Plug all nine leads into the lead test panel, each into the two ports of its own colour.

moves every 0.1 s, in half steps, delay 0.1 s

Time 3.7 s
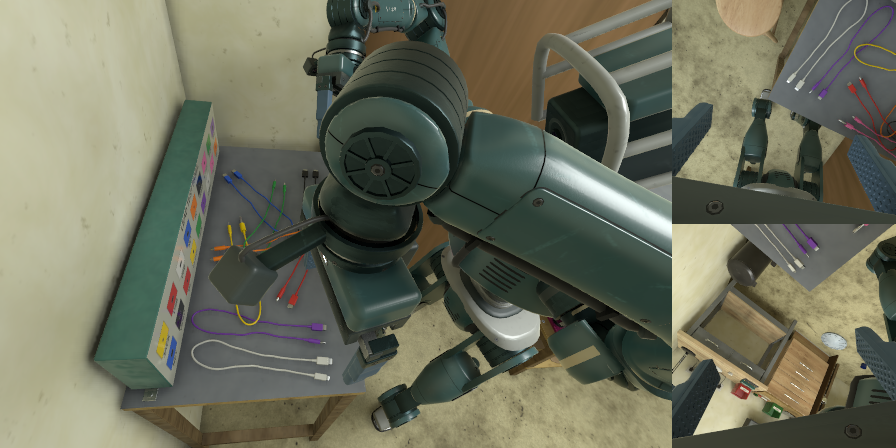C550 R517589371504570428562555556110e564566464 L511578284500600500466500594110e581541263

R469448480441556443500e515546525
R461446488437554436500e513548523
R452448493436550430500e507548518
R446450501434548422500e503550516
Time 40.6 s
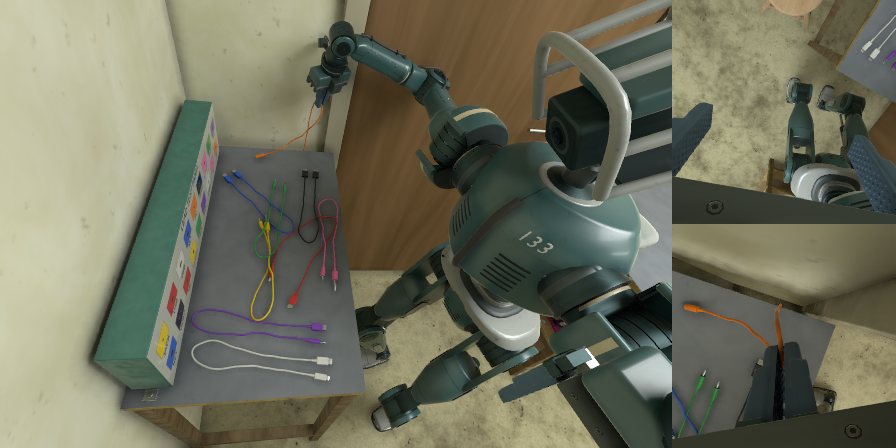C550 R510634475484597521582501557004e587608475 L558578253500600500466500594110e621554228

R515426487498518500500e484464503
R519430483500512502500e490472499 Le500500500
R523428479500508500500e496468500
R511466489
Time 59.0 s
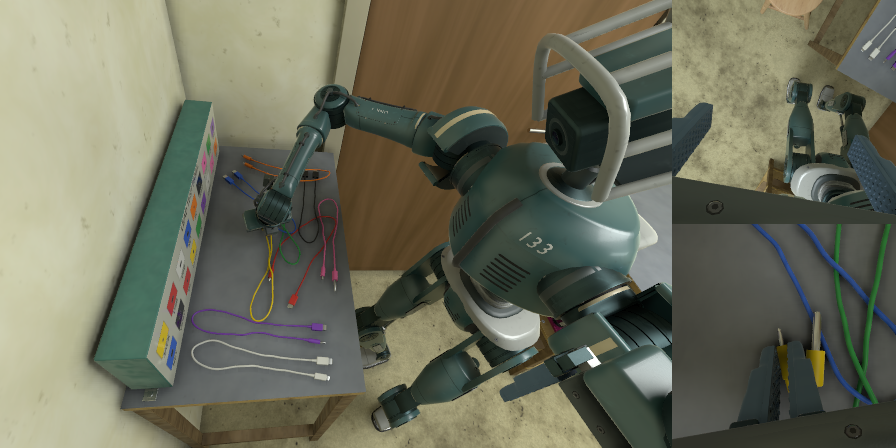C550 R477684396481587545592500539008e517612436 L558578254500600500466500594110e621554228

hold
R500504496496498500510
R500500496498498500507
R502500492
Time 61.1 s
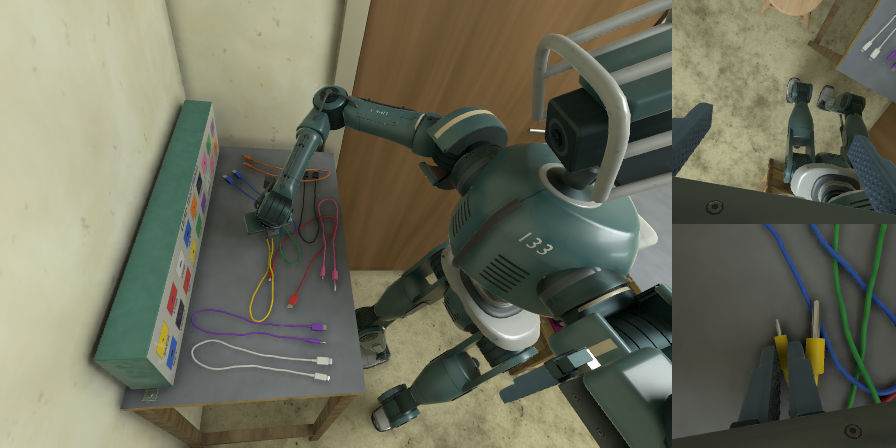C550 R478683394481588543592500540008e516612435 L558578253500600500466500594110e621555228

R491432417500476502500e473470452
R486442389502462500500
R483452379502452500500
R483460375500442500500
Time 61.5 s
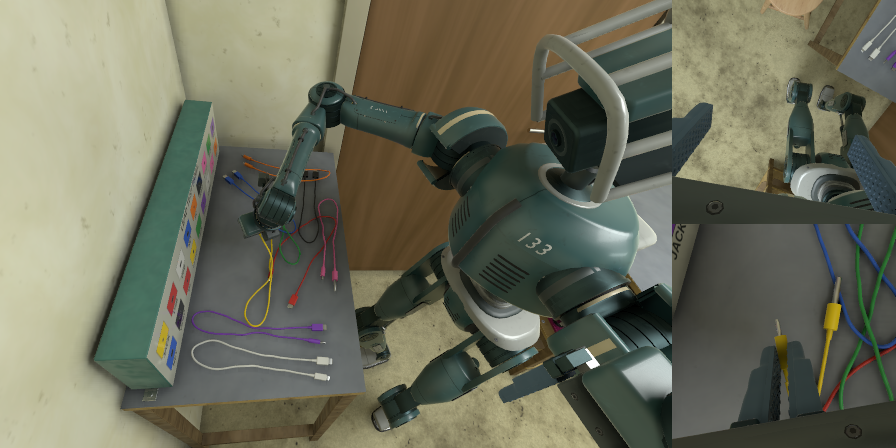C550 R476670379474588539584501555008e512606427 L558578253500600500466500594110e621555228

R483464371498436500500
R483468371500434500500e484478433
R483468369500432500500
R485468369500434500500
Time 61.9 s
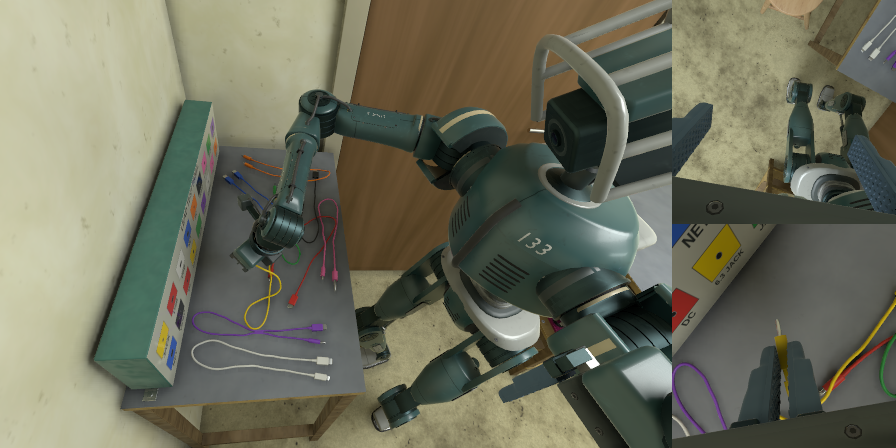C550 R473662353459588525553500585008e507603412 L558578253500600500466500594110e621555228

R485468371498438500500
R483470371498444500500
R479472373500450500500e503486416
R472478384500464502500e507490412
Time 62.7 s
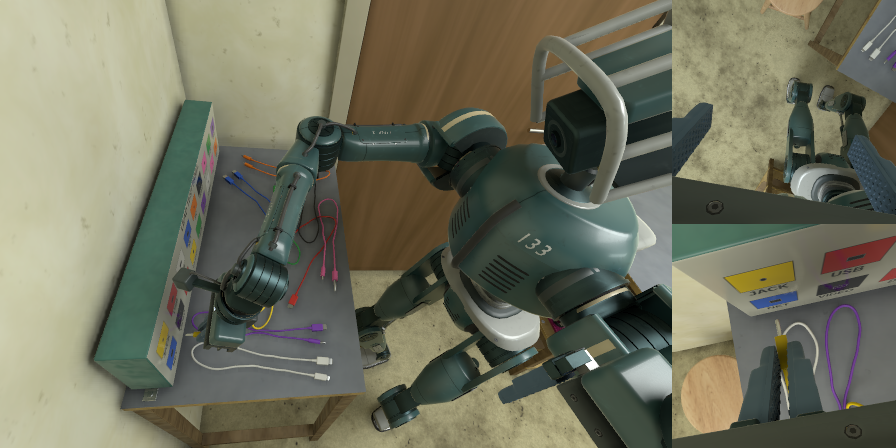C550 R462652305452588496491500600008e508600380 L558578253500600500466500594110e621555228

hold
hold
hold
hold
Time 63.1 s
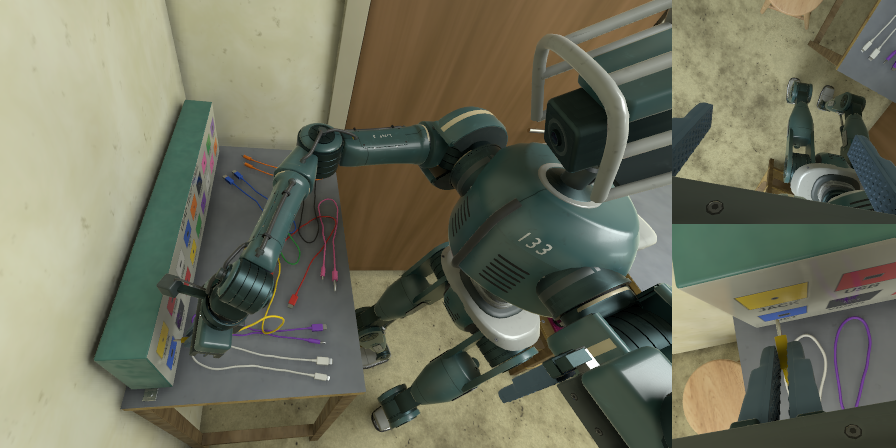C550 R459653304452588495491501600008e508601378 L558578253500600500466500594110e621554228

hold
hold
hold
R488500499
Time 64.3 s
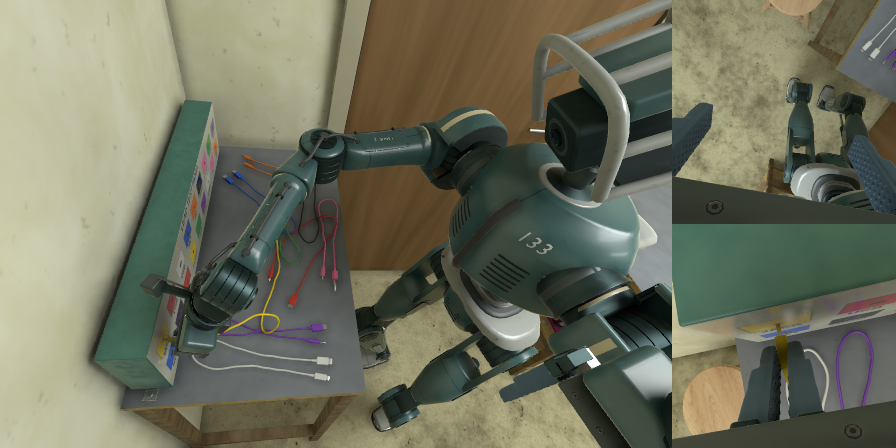C550 R453653304452588496491500600008e509602375 L558578254500600500466500594110e621554228

hold
R488500497
R480500497
R474500497
R472500496
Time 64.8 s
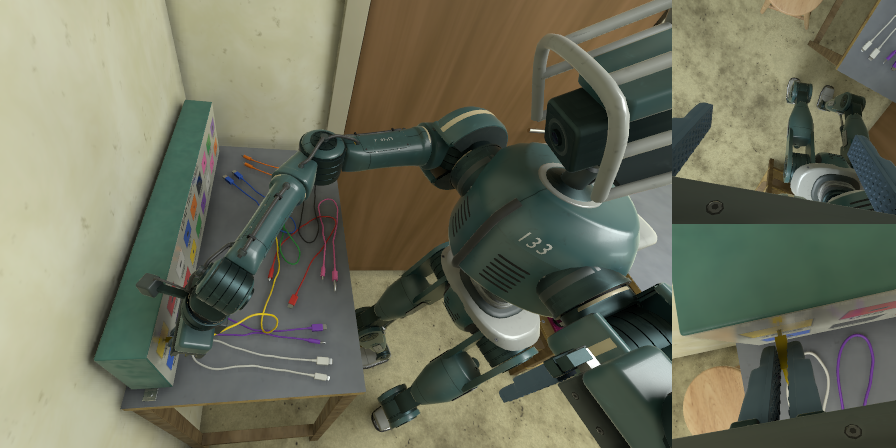C550 R452653304453588496491500600008e510602374 L558578254500600500466500594110e621554228

R474500497
R480500497
R486500497
R494502498
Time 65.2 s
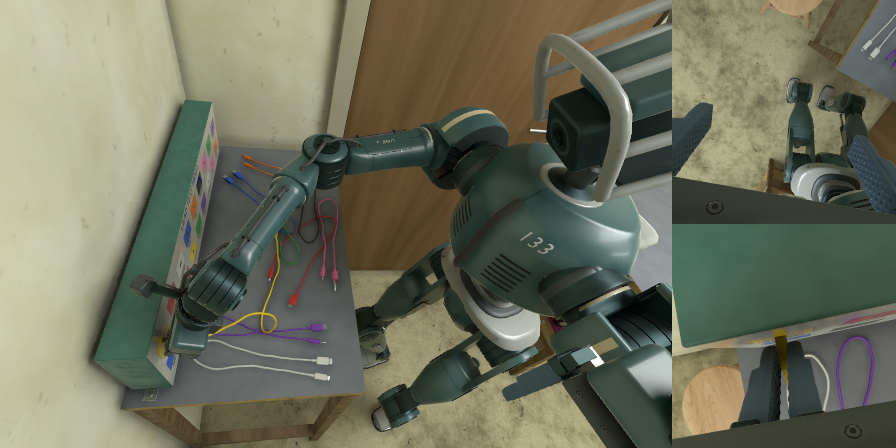C550 R451653304454589496492500600008e510602372 L559578254500600500466500594110e621554228

R498500498
R502500498
hold
R502500498
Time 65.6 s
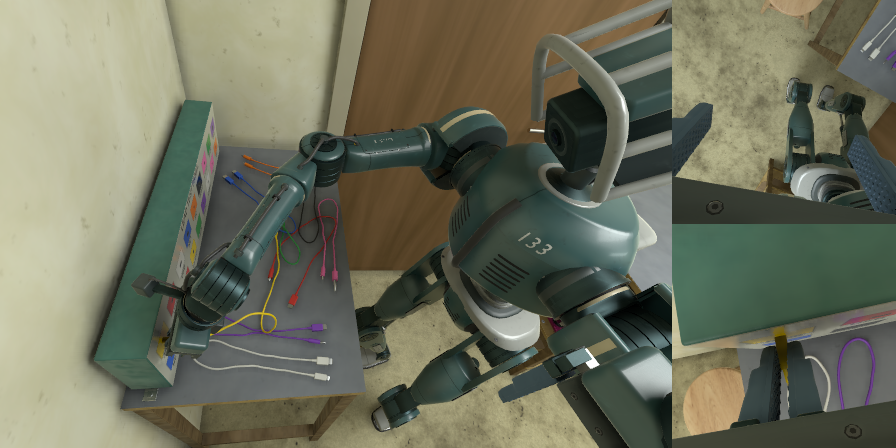C550 R451653304452588496491500600008e510602373 L558578253500600500466500594110e621554228

hold
hold
R502500498498500500511
hold
R502500500500500498500
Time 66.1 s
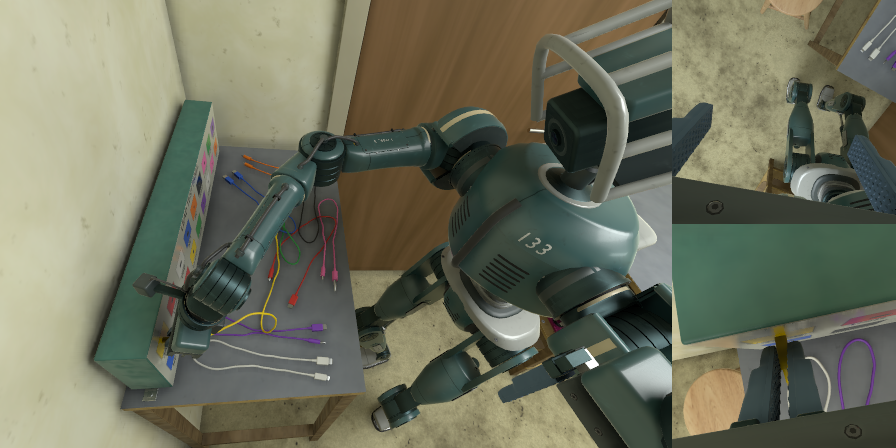C550 R451653304452588495491501600011e510602374 L558578253500600500466500594110e621554228

hold
R508488500500500500500
R524464501e495474516 Le498500500
R541454520500504502505e490468539
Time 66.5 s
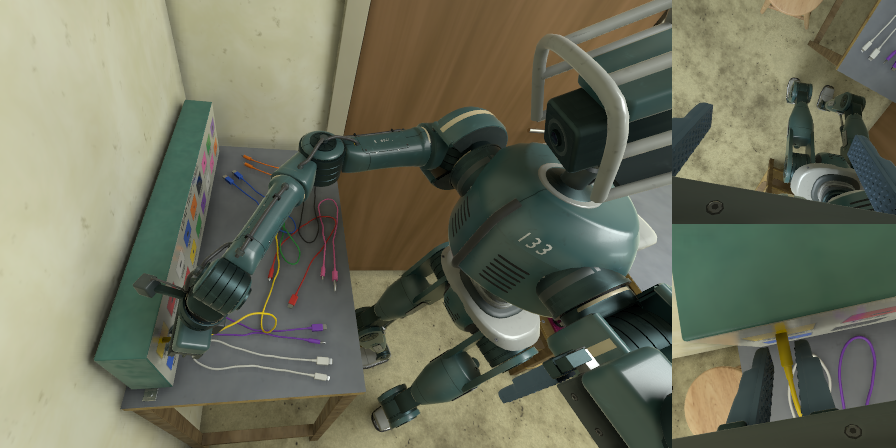C550 R452653304453588495491501600019e509602374 L558578253500600500466500594110e621554228

R553466551500508500500e484472565
R553492585500520500500e483488585
R548510615500536500500e487498593
R543524631500554498500e493506588
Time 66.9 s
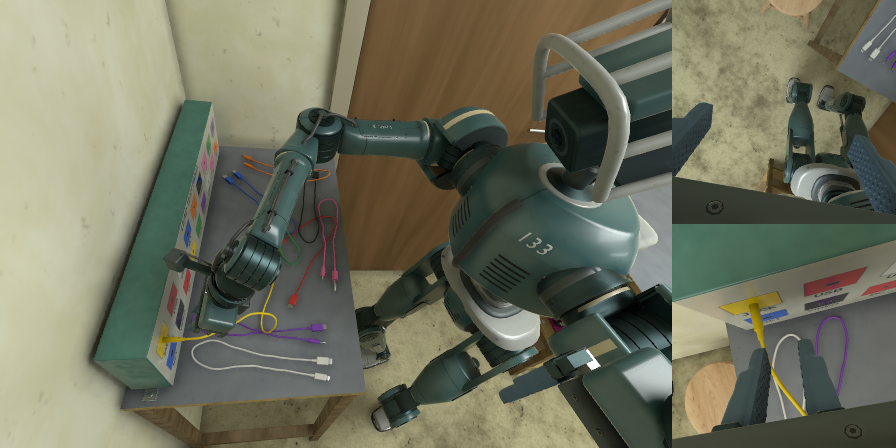C550 R462646313452588498498501600024e507596386 L558578253500600500466500594110e621554228

R540530636500566498500e499506582
R540530638500576500500
R542528639500580500500
R542530639500582498500
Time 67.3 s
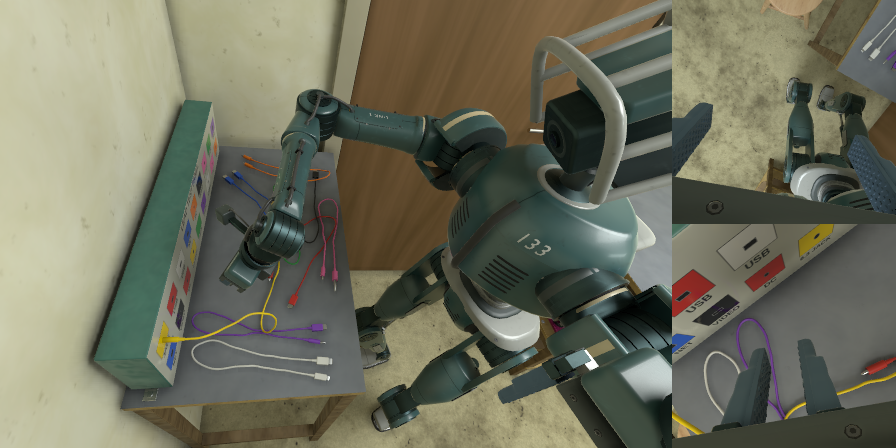C550 R471651340456588518540502592024e506598404 L558578253500600500466500594110e621555228

R542532639500582498500e514518575
R545538635502576498500e520518579
R543544633502566500500e527524586
R539554618500552500500e531524582
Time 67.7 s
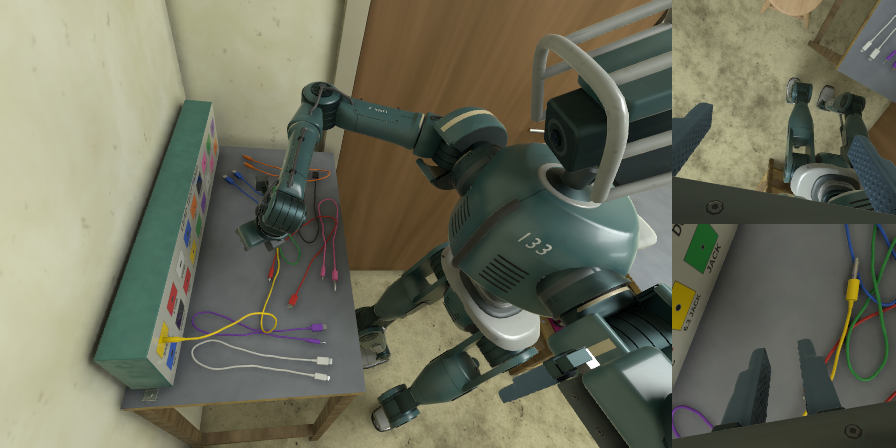C550 R480658368473588538583501556024e509602420 L558578253500600500466500594110e621554228

R533560598500538500500
R522564565500522498500
R512562531
R503544510
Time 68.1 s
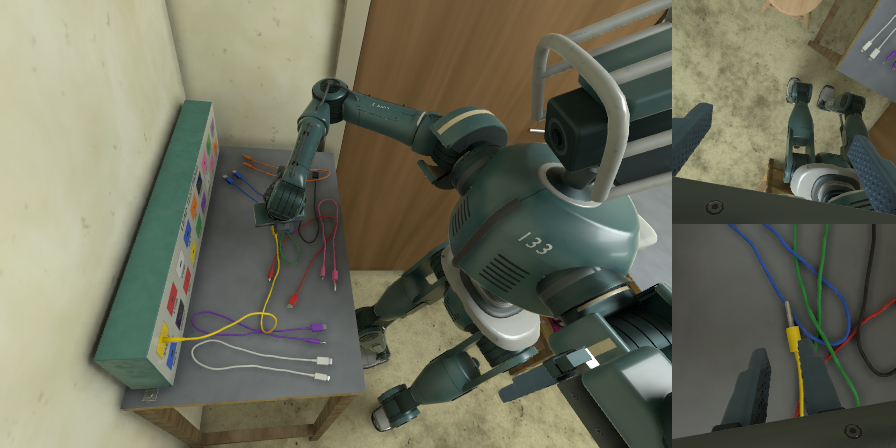C550 R487670388485588545595501530024e515607434 L558578254500600500466500594110e621555228

R500522500
hold
hold
R500498500
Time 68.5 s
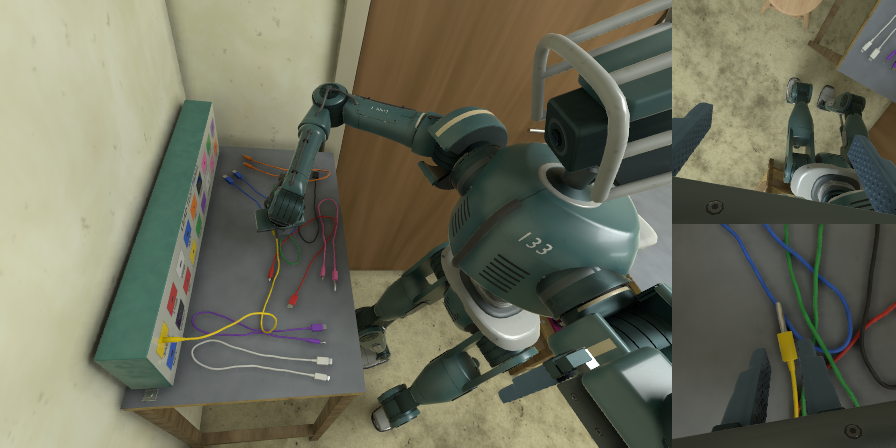C550 R487676389486588545596501529024e515610434 L558578253500600500466500594110e621555228

hold
hold
hold
R500498500
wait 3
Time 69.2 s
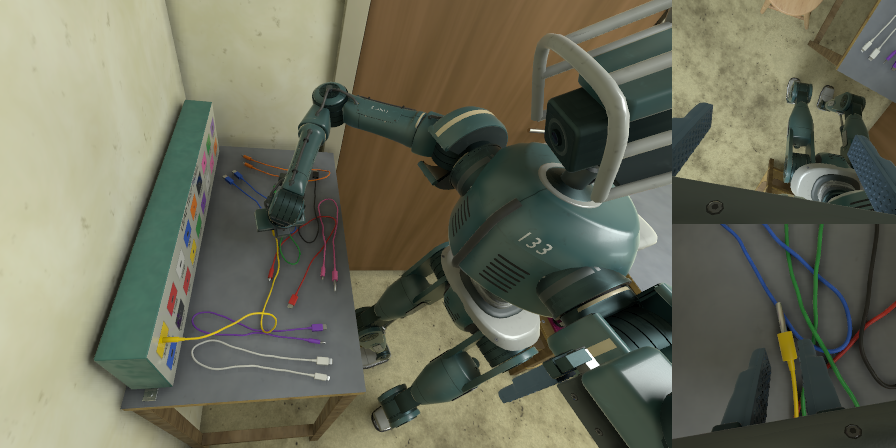C550 R487676389486588545596501529024e515609434 L558578253500600500466500594110e621555228

R498506502502500500496
R496512504
R498518504
R500520502
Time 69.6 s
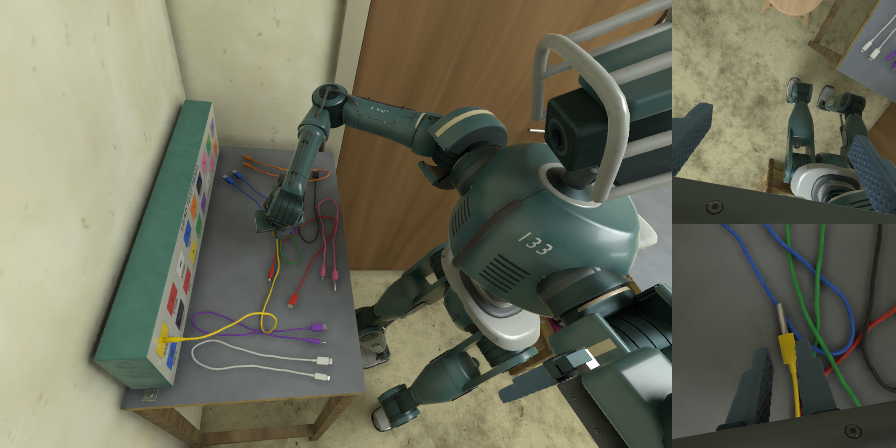C550 R486677390486588546596500529020e515610434 L558578253500600500466500594110e621555228

R500520500
R500520498
R500518498
R500514500500500500495
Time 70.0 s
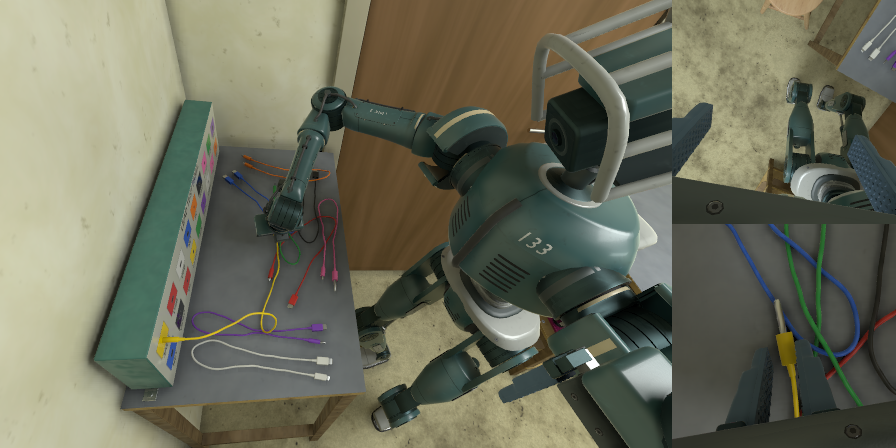C550 R486681390486588546596500529020e515612433 L558578253500600500466500594110e621555228

R500508500
R502502500
hold
hold
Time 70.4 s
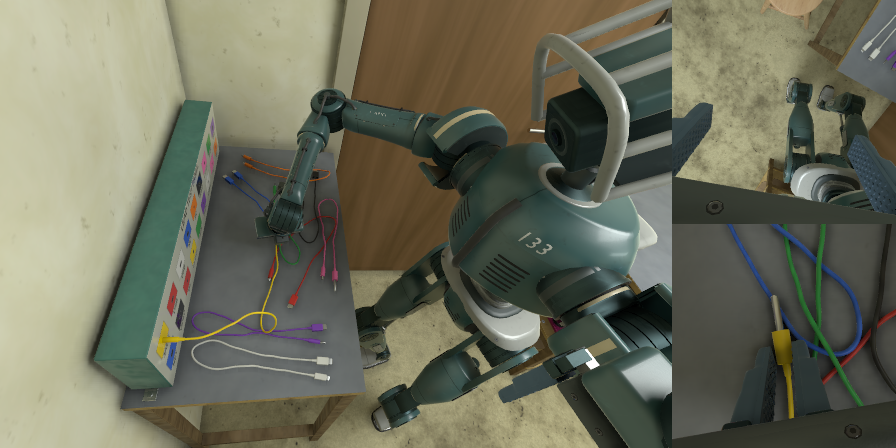C550 R487683390486588546596500529015e515613433 L558578253500600500466500594110e621555228

hold
R500500500500500500485
hold
hold
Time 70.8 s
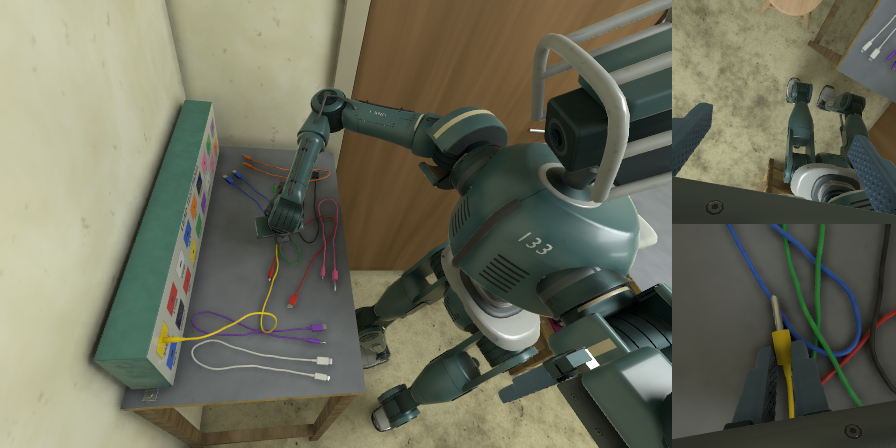C550 R487683390486588546596500529013e515613433 L558578253500600500466500594110e621555228

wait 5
R500502502
hold
hold
R498478498500494500500
R492454492500486500500
R473436474500466500500e494464498
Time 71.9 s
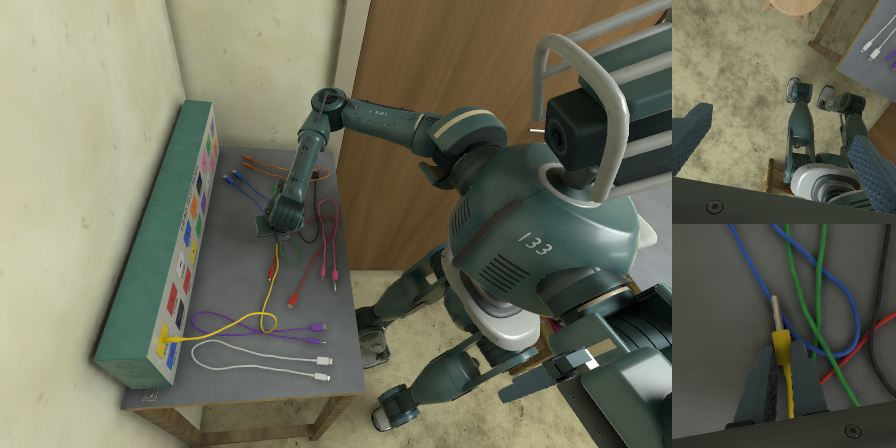C550 R486680390484588545595501532012e515612433 L558578253500600500466500594110e621555228

R456432457500444500500
R447440447500428500500
R449452447500422500500
R449460447500420502500
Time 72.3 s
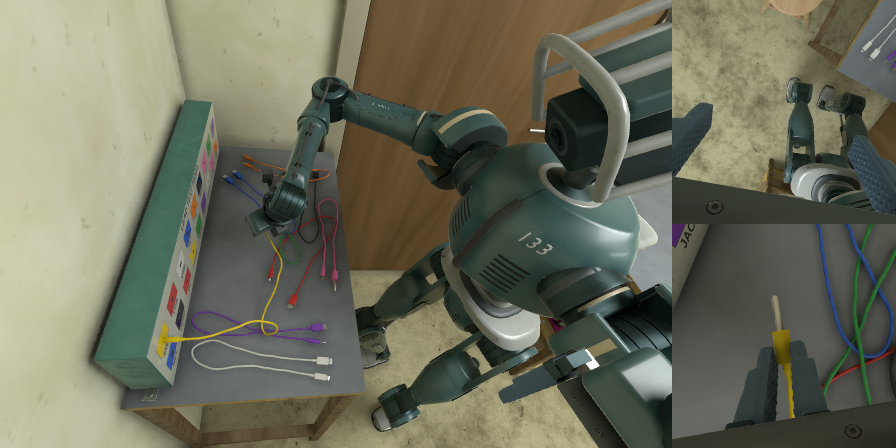C550 R478667381468588535574501567012e514605433 L558578253500600500466500594110e621554228

R447466447500420502500e502476506
R445476445502420500500
R441488443502422500500
R443516449500430500500
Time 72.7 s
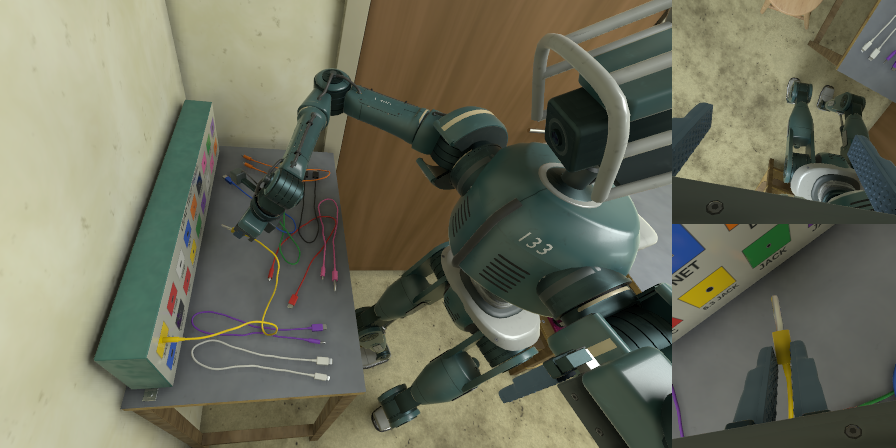C550 R467661370453588512526501597012e515601434 L558578253500600500466500594110e621554228

R448540461500442500500
R463554478500464500500
R478552491500484500500
R492534498500494500500
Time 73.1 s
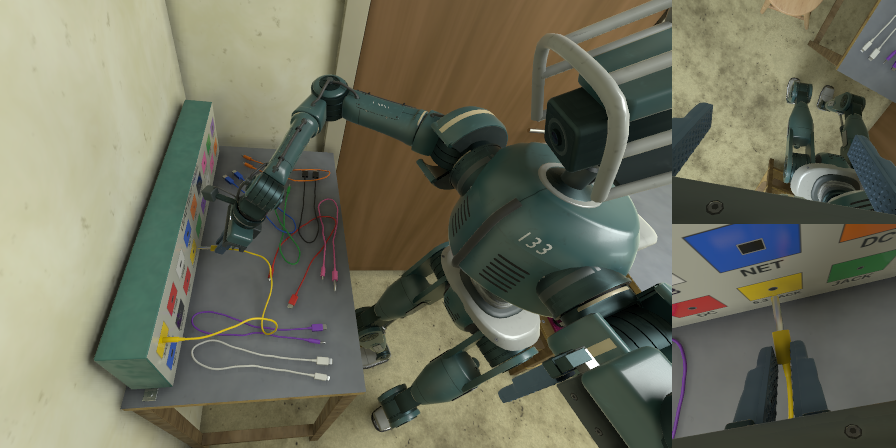C550 R457668363452587495491501600012e514604432 L558578253500600500466500594110e621555228

R498512500
R500500500500500500500
hold
R498500500
R494500502
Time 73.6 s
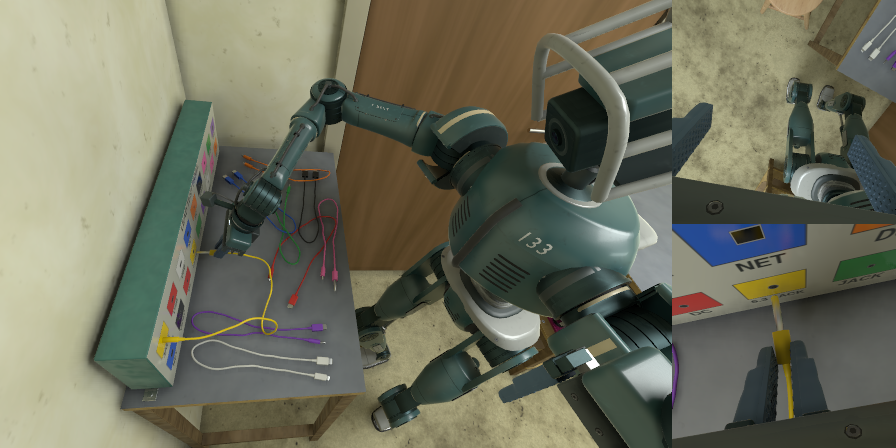C550 R456671363452587494490501599012e514606431 L558578253500600500466500594110e621554228

R490500501500498500500
R484500499
R482500499
R480500499e495494490
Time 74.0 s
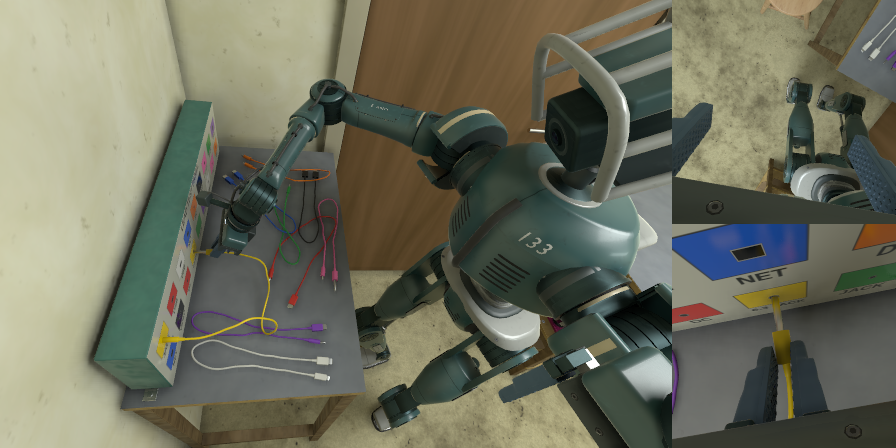C550 R453671363452587494489501599012e513606431 L558578253500600500466500594110e621554228

R478500499
R484500499
hold
hold
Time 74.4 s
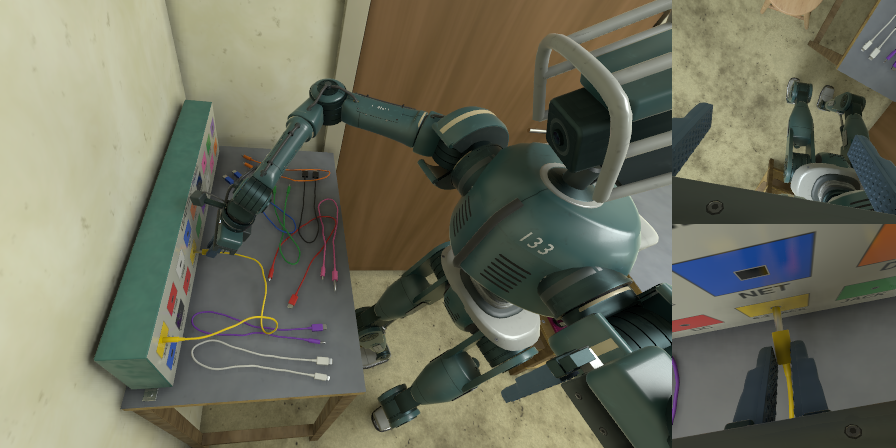C550 R452671363453588494489501599013e513605429 L559578253500600500466500594110e621555228

R478502499
R468502498
R460502498
R450500497
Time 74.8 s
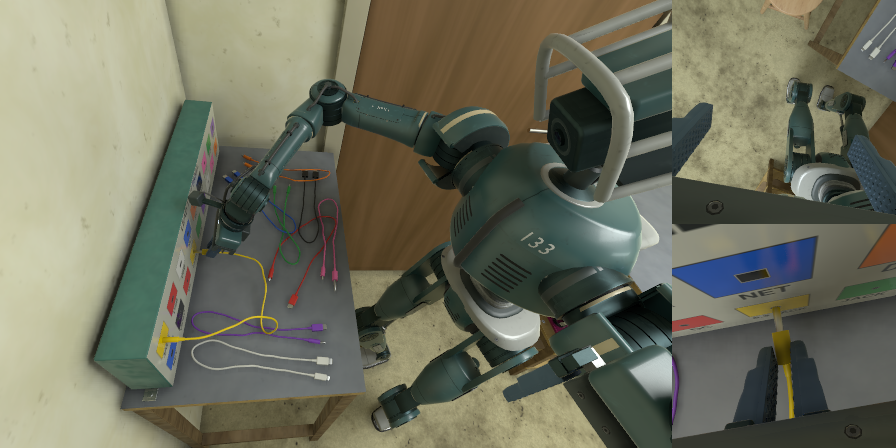C550 R451671363455589495489501599013e512605428 L559578254500600500466500594110e621555228

R448500497
R454502495
R468502498500500506500
R476502499
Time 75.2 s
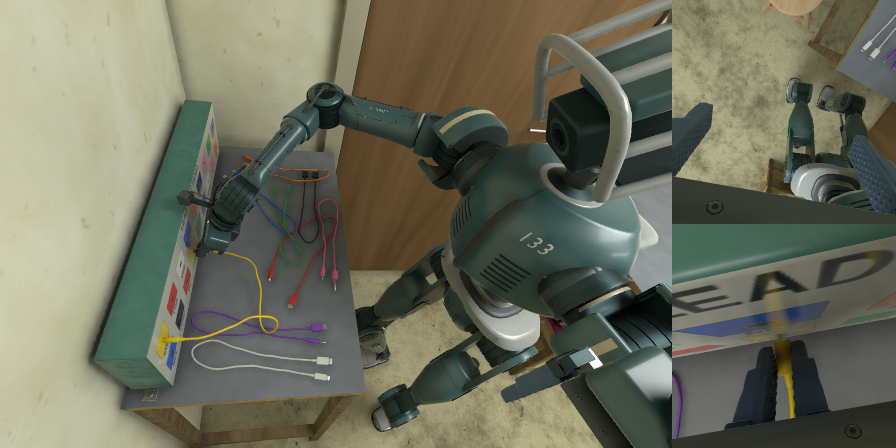C550 R446671362454589494489501599013e511606426 L559578254500600500466500594110e621555228

R488502499
R496502500
R500502500
R504502500
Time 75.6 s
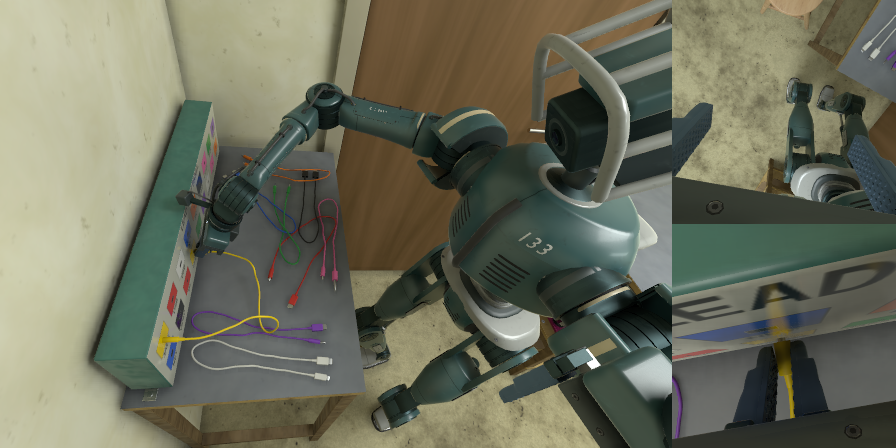C550 R445671362453588494489501599013e511606426 L558578253500600500466500594110e621555228

hold
R506502500
hold
hold
R506500500
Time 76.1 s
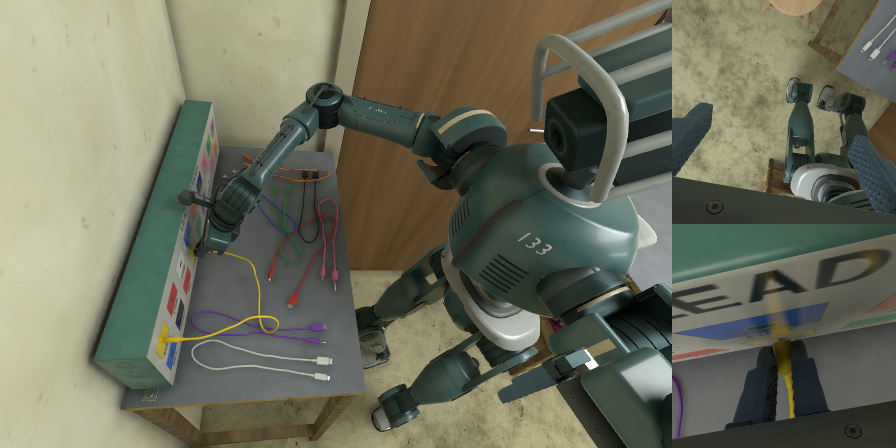C550 R445671362452587494490501599013e511606426 L558578253500600500466500594110e621555228

R504498500
R496498500
R488498499
R478498499
R472498498
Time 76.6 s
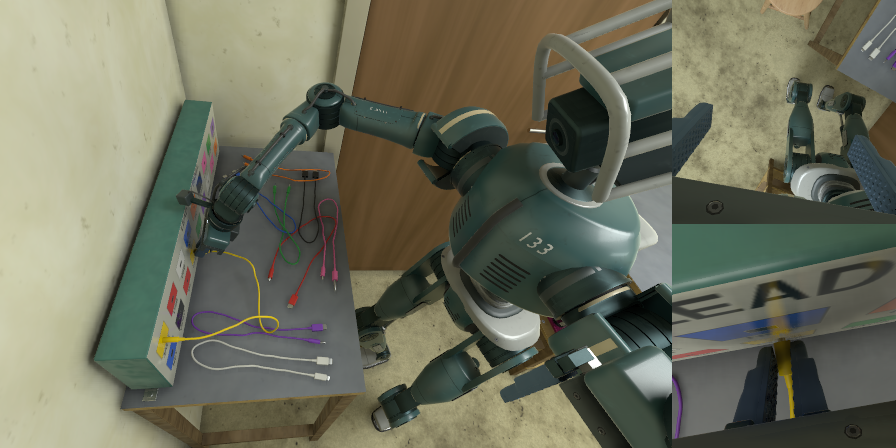C550 R445671362453588494489501599013e511606426 L558578254500600500466500594110e621555228

R472498498
R478498499
R486498499
R494498502
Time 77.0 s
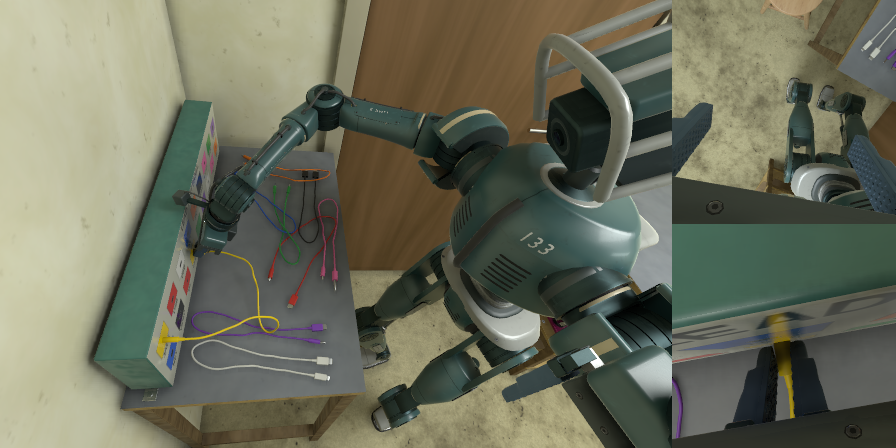C550 R445671362455589495489500599013e511606424 L559578254500600500466500594110e621555228

R498498500
R502498500e502494506
hold
hold
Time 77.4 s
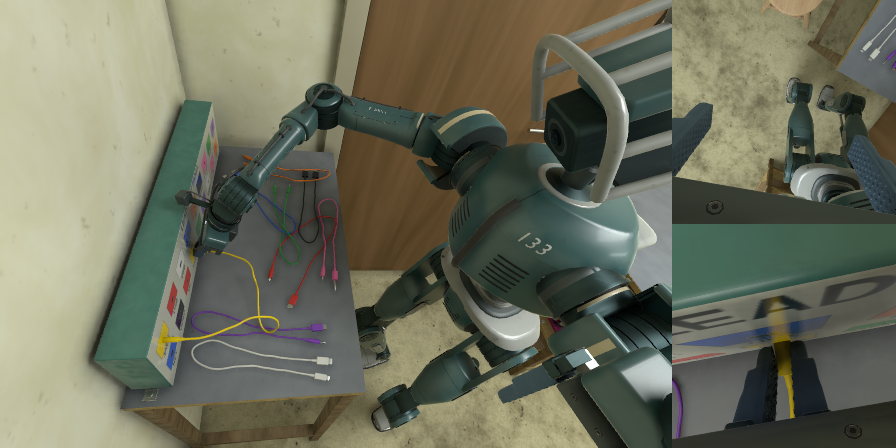C550 R445671362453588494489501599013e511606426 L558578253500600500466500594110e621555228

hold
R502498500500500500510
hold
hold
hold
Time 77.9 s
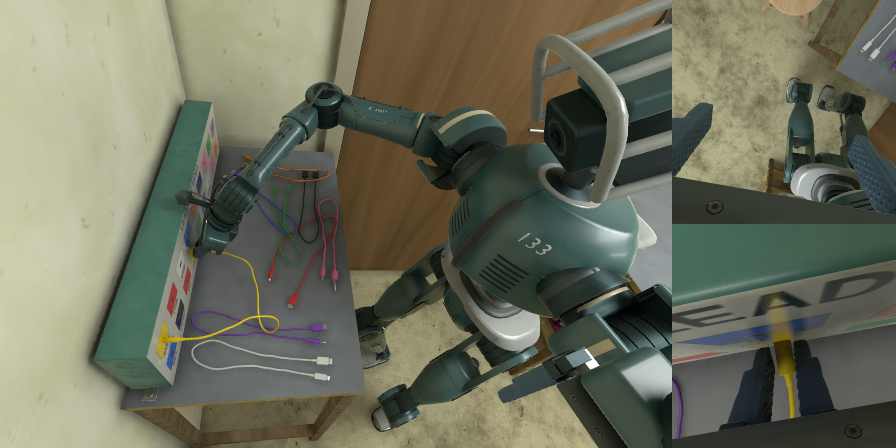C550 R445670362453588494489501599022e511605426 L558578253500600500466500594110e621555228

R508488502
R524466503
R535452520
R535458552
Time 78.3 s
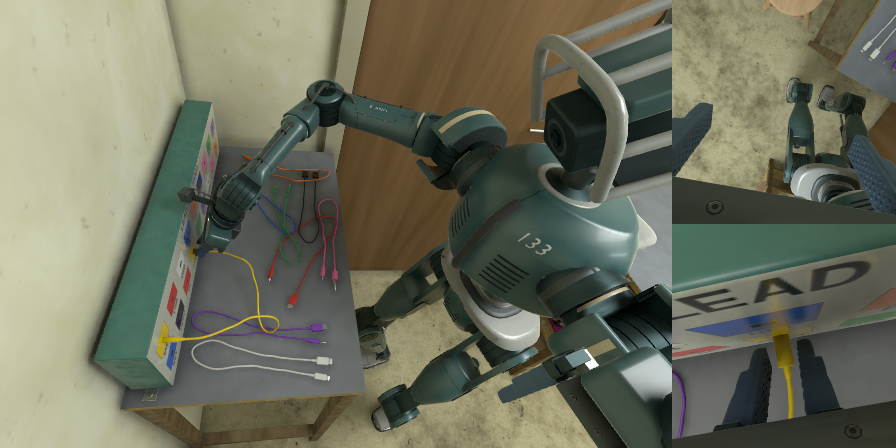C550 R447667362452588494489501599023e512604428 L558578253500600500466500594110e621555228

R523474587500508500500
R508488615500522500500e544492575
R495498630500542500500e541494560
R490502636500560500500e533496546
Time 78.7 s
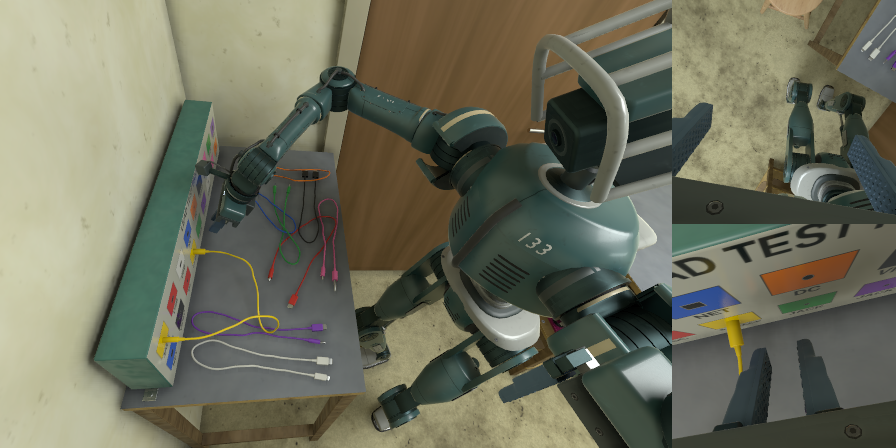C550 R452661378452588497496501600023e519601441 L558578254500600500466500594110e621555228

R490504636500570500500e526500532
R490504636500574500500e521500525
R490508636502568500500
R493516632502554500500
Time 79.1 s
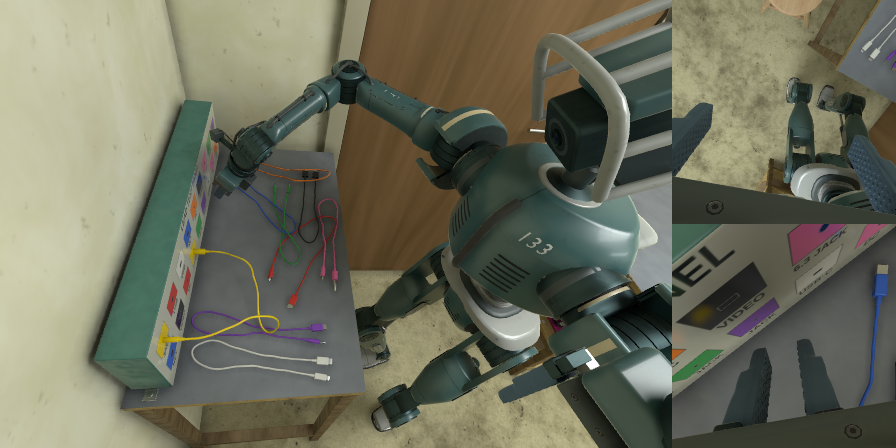C550 R451662406456588519542501591023e525601449 L558578253500600500466500594110e621555228

R493530620502534500500
R494544598500516500500
R496552566
R498552532
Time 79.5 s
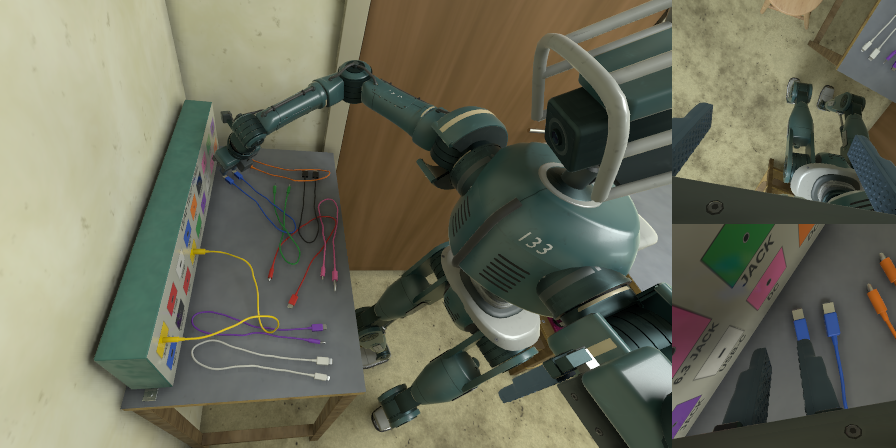C550 R449668431463588530565501576023e530603454 L558578253500600500466500594110e621554228

R500540508
R500520498
hold
hold
